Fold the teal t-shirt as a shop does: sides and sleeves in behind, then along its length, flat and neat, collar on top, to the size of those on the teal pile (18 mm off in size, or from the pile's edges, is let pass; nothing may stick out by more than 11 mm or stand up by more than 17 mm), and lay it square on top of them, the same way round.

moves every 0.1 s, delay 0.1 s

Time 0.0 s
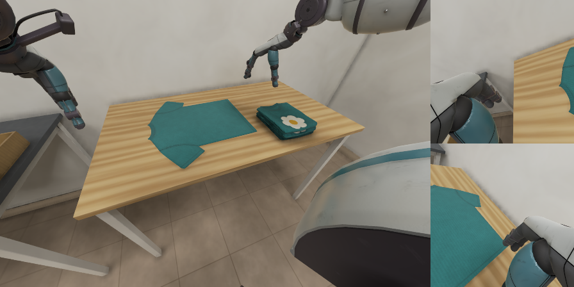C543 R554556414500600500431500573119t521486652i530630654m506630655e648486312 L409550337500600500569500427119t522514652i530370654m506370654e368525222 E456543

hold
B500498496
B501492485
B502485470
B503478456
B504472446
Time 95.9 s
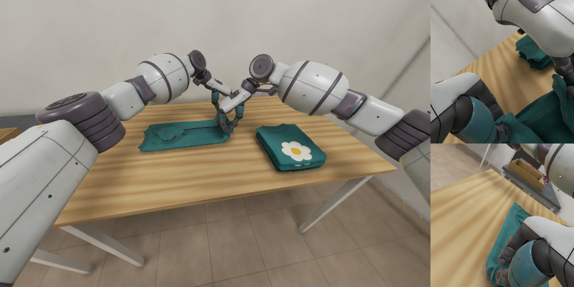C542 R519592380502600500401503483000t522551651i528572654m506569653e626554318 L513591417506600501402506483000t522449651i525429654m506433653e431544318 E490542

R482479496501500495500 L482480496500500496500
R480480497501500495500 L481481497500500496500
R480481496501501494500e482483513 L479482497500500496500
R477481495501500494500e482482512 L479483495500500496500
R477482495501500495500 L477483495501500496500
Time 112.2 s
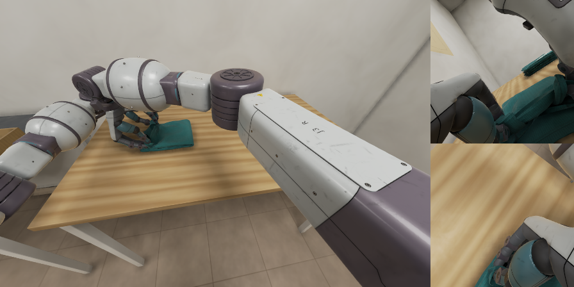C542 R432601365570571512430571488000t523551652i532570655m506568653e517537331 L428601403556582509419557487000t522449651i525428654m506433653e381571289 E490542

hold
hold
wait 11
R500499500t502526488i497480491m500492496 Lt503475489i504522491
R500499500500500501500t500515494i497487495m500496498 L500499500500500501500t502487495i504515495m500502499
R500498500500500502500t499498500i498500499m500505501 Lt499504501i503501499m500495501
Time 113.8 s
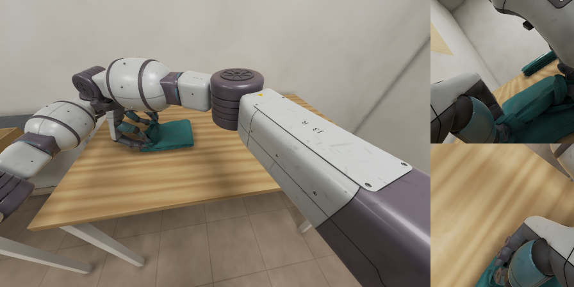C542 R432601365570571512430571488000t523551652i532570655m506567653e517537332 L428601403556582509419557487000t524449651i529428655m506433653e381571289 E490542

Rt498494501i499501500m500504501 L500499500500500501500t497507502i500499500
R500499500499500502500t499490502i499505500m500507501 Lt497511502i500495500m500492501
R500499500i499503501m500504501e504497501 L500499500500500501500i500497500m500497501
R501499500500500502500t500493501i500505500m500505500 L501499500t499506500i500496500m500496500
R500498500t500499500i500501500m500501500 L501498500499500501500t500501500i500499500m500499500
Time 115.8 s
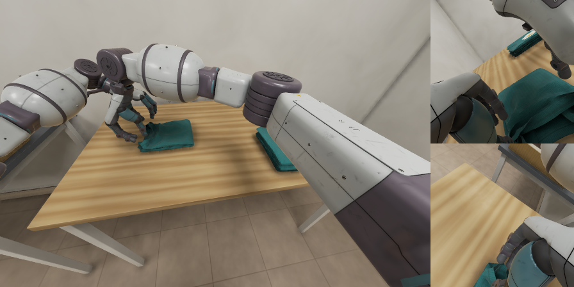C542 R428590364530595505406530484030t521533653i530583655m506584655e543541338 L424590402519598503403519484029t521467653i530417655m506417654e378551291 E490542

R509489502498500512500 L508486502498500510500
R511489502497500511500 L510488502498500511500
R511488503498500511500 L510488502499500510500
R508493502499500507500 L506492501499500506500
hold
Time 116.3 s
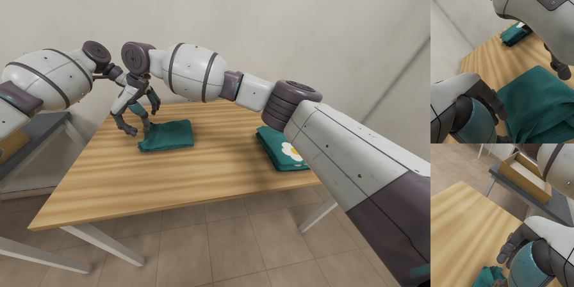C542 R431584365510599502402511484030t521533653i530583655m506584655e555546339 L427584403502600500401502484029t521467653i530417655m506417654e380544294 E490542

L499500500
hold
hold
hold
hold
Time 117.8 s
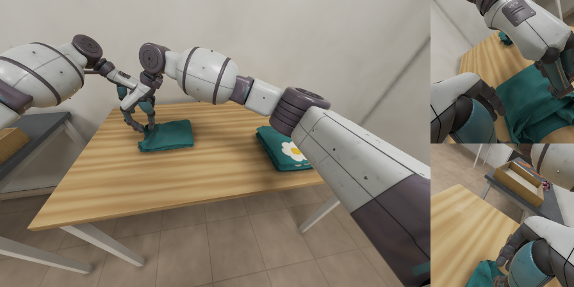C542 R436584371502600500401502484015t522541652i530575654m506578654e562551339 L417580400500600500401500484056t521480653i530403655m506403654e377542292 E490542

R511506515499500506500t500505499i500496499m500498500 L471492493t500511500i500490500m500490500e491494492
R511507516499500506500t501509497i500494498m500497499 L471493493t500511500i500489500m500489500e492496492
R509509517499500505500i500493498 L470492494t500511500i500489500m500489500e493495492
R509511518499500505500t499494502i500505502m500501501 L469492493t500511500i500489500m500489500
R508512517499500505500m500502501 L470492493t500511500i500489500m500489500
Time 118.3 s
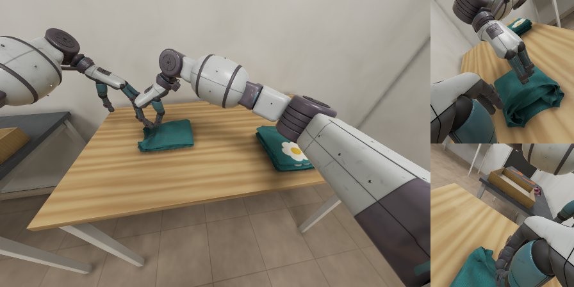C542 R441588379492600498402492484002t522549650i530570653m506575654e568557338 L401576396500600500401500483091t521498654i530386655m506386655e373539288 E490542

R508512516500500505500 L472493494t500511500i500491500m500489500
R506512515500500505500 L475493494t500511499i500490499m500489500
R505512514499500505500 L476494494t501508498i500492499m500491500
R503512512499500504500 L479495495
R502510510500500503500 L483496496
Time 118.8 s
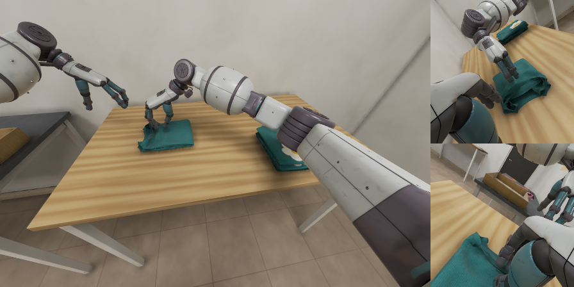C542 R444595387483598497403483484015t521540653i530576655m506576654e569564336 L387572393500600500401500483119t522513652i530370654m506370655e371538286 E490542

R501508505 L491497498
R501507502
R500507500
R500509500
R500510500e501502499
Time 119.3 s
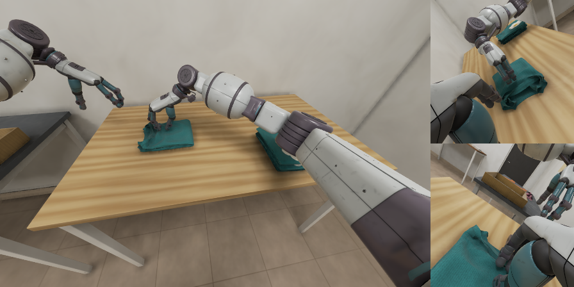C542 R445599389482598497403481484015t521540653i530576655m506576654e569567335 L385572393500600500401500483119t522513652i530370654m506370655e370537286 E490542

R500510500e501502499
R500508500e500503499
R500507500e500504499
R500504500e500502500
hold
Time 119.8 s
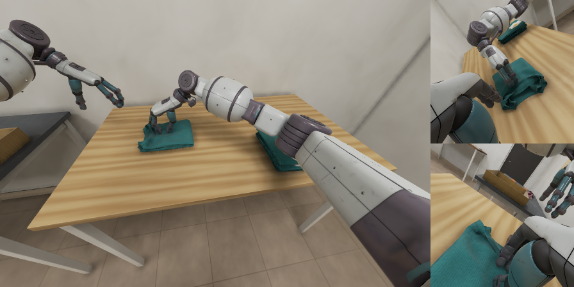C542 R445603389482598497403482484015t521540653i530576655m506576654e569568335 L385572393500600500401500483119t522513652i530370654m506370655e371537286 E490542

hold
L500500500
Rt501499500
hold
L499501500
hold
L499500500
hold
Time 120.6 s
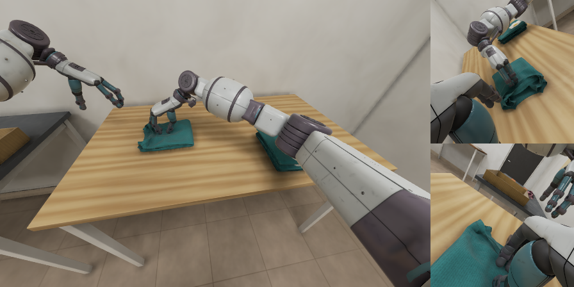C542 R445603389482598497403482484016t522540653i530576655m506576654e569568335 L384572393500600500401500483119t522513652i530370654m506370655e371537286 E490542

hold
hold
hold
Rt500499500
hold
hold
hold
Rt500500501
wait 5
Rt500500499
hold
hold
Rt499499500
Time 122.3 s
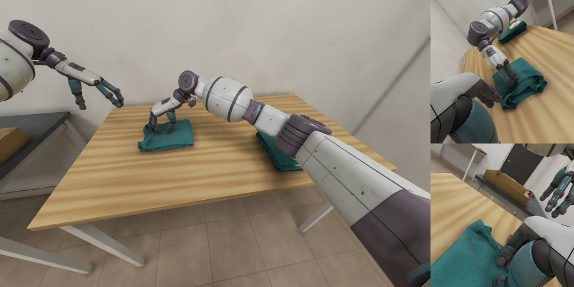C542 R445603389482598497403482484016t522540653i530576655m506576654e569568335 L384572393500600500401500483119t522513652i530370654m506370655e371537286 E490542

hold
hold
Rt501500500
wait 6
R500502500t500500501
R500503500t500498501i500502500m500502500
R499502500500500499500
R497501500500500498500i500501500m500501500
R497501499500500498500t499495500i500503500m500503500
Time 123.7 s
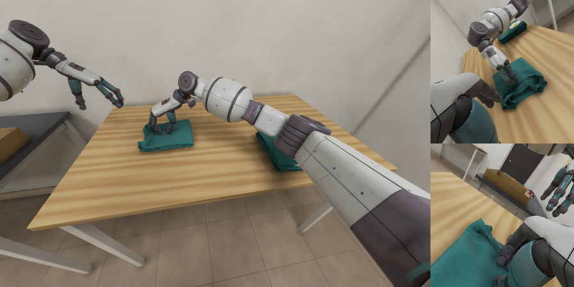C542 R444604389483599497403483484018t522539654i530577655m506578654e568568335 L384572393500600500401500483119t522513652i530370654m506370655e371537286 E490542

R497501499500500498500t499497500i500501500m500501500
R498500500501500498500t500494500i500504500m500503501
R497500500501500498500t500497500i500501500m500501500
R497501500500500498500t500494500i500505500m500504500
R497501500500500498500t500497500i500503500m500501500
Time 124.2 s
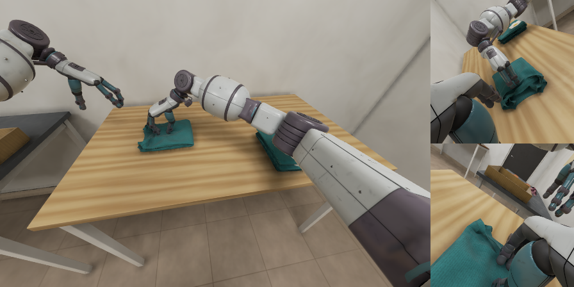C542 R443604388487599498402487484026t521534653i530580655m506581654e566566336 L384572393500600500401500483119t522513652i530370654m506370655e371537286 E490542

R497500500t500494499i500506500m500504500
R498500499500500499500t501496500m500501500
R498501499500500498500t501494500i500507500m500505500
R497501500m500503500
R497500500501500499500t500492500i501508500m500506500
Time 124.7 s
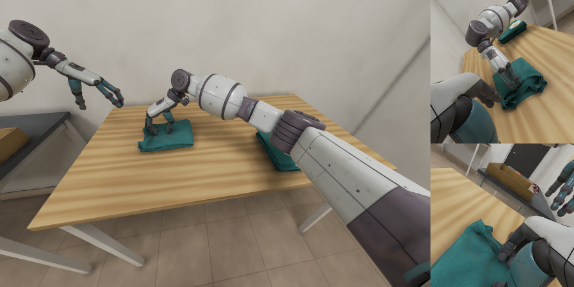C542 R442604388490599498402489484038t522528653i530588654m506586654e564565336 L384572393500600500401500483119t522513652i530370654m506370655e371537286 E490542

R498500500t500494500i501506500m500503500
R498500499500500499500t500492500i500505500m500505500
R498501500i499500500
R497500500500500499500t500493500i499501500m500504500
Ri500501500m500503500
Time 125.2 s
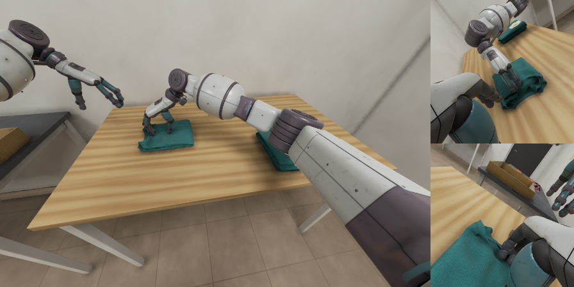C542 R440604388491600498402491484053t521520653i530593654m506592654e562564336 L384572393500600500401500483119t522513652i530370654m506370655e371537286 E490542

R498500499500500499500t500494500i500503500m500504500
R498501499
R497500500t500496500i500503500m500504500
R497500500501500499500i500503500
Rt501496500i500504500m500504500
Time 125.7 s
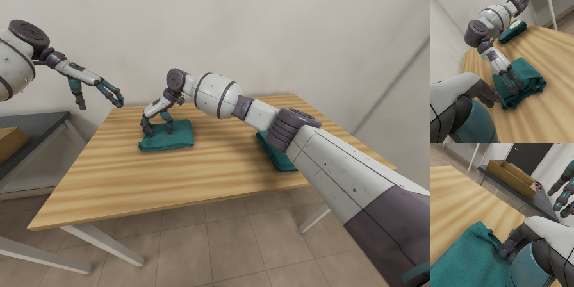C542 R439604388493600499402493484063t521514653i530598654m506598655e561563336 L384572393500600500401500483119t522513652i530370654m506370655e371537286 E490542

R498500499
R498500500t500496500i500503500m500503500
R497500500500500499500t500498500
R498501500t500496500i500504500m500504500
R498501499t500498500i500502500m500502500
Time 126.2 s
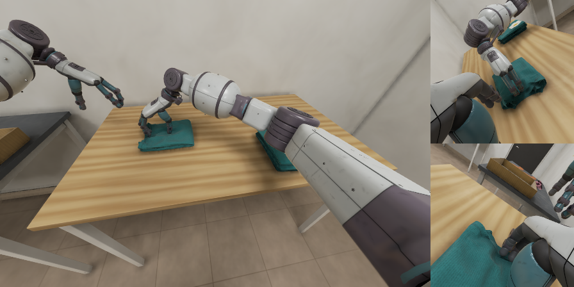C542 R438604388494600499402494484072t522510653i530602654m506602655e559563337 L384572393500600500401500483119t522513652i530370654m506370655e371537286 E490542

R498501499t500496500i500504500m500504500
R497500500t500498500i500502500m500502500
R497500500500500499500t500496500i500504500m500504500
Rt500498500i500502500m500502500
R498500499t500495500i500504500m500504500
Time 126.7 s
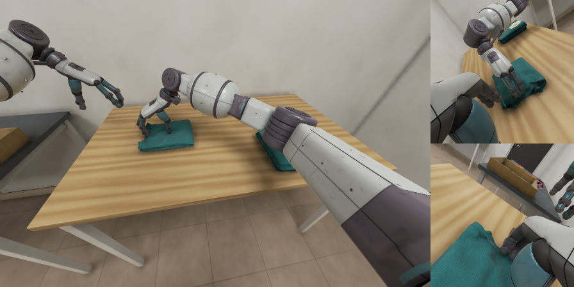C542 R437604387495600499401495484080t521506653i530607654m506607654e558562337 L384572393500600500401500483119t522513652i530370654m506370655e371537286 E490542

R497500500t500498500i500502500m500502500
R497500500t500495500i500504500m500505500
R498500500t500498500i500502500m500502500
R498501499t500495500i500505500m500505500
R498501499500500499500t500498500i500502500m500502500
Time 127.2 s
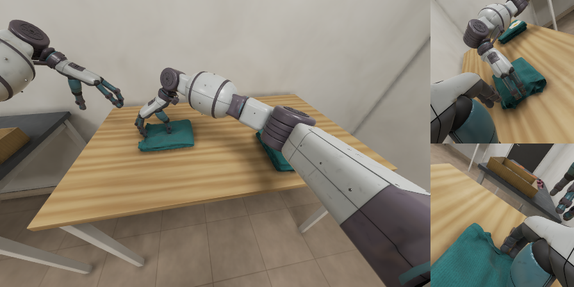C542 R436604387495600499401495484088t521502653i530611655m505611654e557562337 L384572393500600500401500483119t522513652i530370654m506370655e371537286 E490542

R498500500t500495500i500505500m500505500e498495501
R497500500t500497500i500502500m500502500 Le499496498
R498500500t500495500i500504500m500504500
R498500500i500502500
R498500500t500495500i500504500m500505500
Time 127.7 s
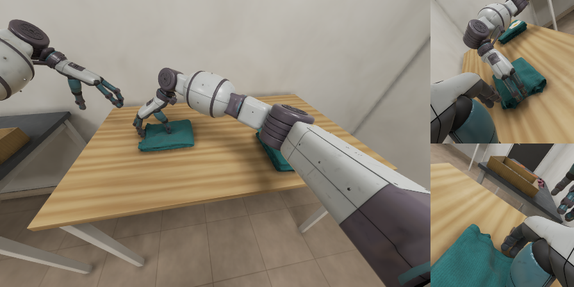C542 R434604387496600499401496484101t521496653i530617655m505617655e555561337 L384572393500600500401500483119t522513652i530370654m506370655e370536286 E490542

Rt500497500m500503500
R498500499t501496499i500504500m500504500
R498500499
R498500500
Rt500499500
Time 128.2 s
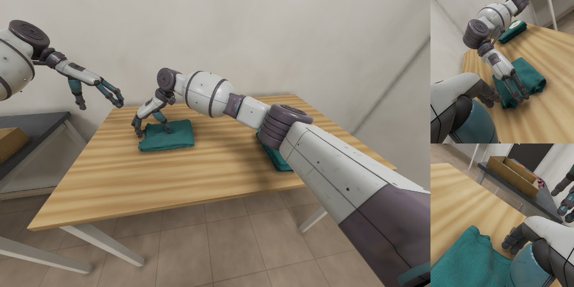C542 R433604387496600499401496484110t522491652i530622655m505622655e554561337 L384572393500600500401500483119t522513652i530370654m506370655e370536286 E490542

Rt500501501
hold
Rt500502501
Rt500502500
Rt500502500
hold
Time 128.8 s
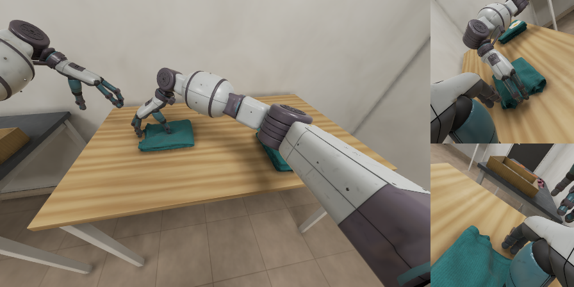C542 R433604387496600499401496484109t522493653i530622655m505622655e554561337 L384572393500600500401500483119t522513652i530370654m506370655e370536286 E490542

hold
hold
hold
Rt499501500
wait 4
R501494500
R501488500
R502485500 L500500500
R503486500t500502500i500498500m500498500
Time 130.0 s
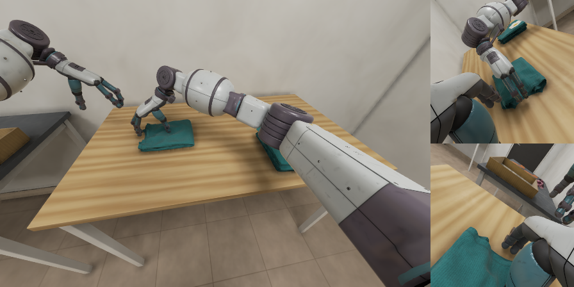C542 R433601387496600499401496483107t521495653i530622655m505622655e555559337 L384572393500600500401500483119t522513652i530370654m506370655e370536286 E490542

R505487500500502500500t500505500i500495500m500495500
R509489499500504500500t500508500i500492500m500492500
R512489498500505500500t500510500i500490500m500490500
R514488498500506500500t500511500i500490500m500489500
R516487498500507500500t500510500i500490500m500490500e524492501
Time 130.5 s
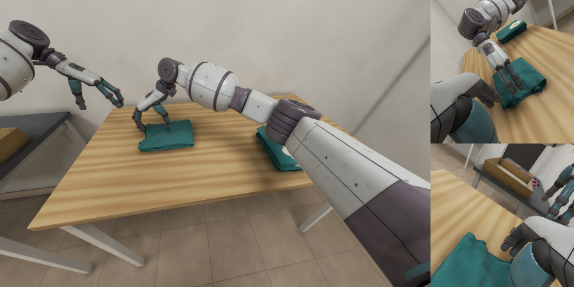C542 R438594386496600500401496489086t521505653i530611655m505612655e562557338 L384572393500600500401500483119t522513652i530370654m506370655e370536286 E490542

R518486497500507500500t500508500i500495500m500498500e526492500
R521485497500507500500t500499500i500499500m500499500e528493499
R524485496500508501500t500499500i500499500m500498500e531493498 L501500500
R527485496500508501500t500507500i500495500 L505501499
R529484495500508500500t501519498i500488499m501494499 L511501499
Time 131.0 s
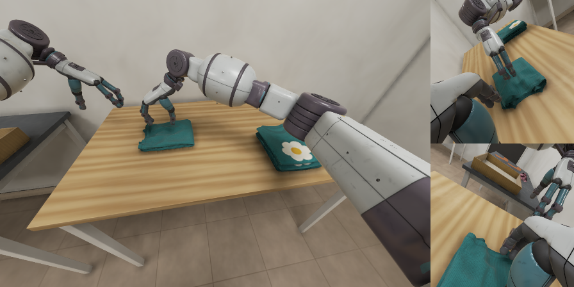C542 R449586384495600501400495504073t521511653i530604655m505605655e578553337 L385572393500600500401500483119t522513652i530370654m506370655e370536285 E490542

R531485494500509500500t500500499i500501500m500499500 L514502498
R533484494500510501500t500493500i500504500 L515501498
R536485494500510501500 L517501498
R539485493500509500500e540491489 L520502498
R542486492499509500500e542490487 L521503497
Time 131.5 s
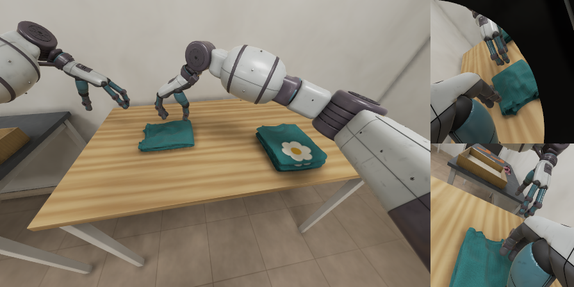C542 R467578381494600503402494521069t521513653i530603654m505603655e598549333 L393573392500600500401499483119t522513652i530370654m506370655e369539284 E490542

R543486492499510500500e544491484 L521502497
R545488491500510500500 L523502497
R547488491500509501500 L524502497
R550489490499509501500 L524502497e499502499
R551489490499510500500 L525502498e499500498
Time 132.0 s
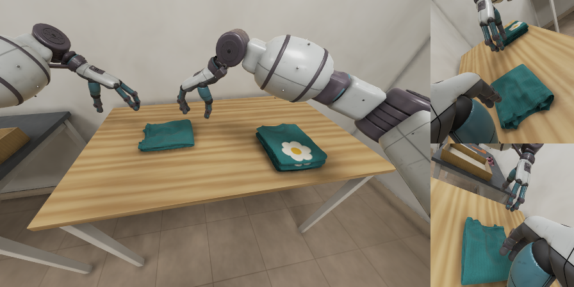C542 R491571376493600504408493538070t521513653i530603654m505603655e622546322 L405574390499600500401499483119t522513652i530370654m506370655e368540283 E490542

R552490490500510500500 L525502497
R552492490500509500500e542493469 L524503497
R553493489499509500500e543492465 L524502497
R553493489499509500500e541493463 L524503497
R552493490500508500500e538494462 L523503497
